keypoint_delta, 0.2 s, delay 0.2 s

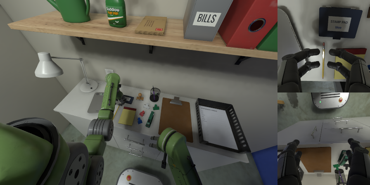R 140 622 166, 11 97 21, -95 4 30, 126, tips 18 -74 147, 18 74 147, -18 74 147, -18 -74 147. L -164 686 501, 0 100 0, 97 0 -26, 21, tips 18 20 131, 18 -17 130, -18 -17 130, -18 17 130. Camera 732, 0 74 67, 100 0 0

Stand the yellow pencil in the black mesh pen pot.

R500500500 L500536501495500501504500499t500499500i500499500m500499500r500501500
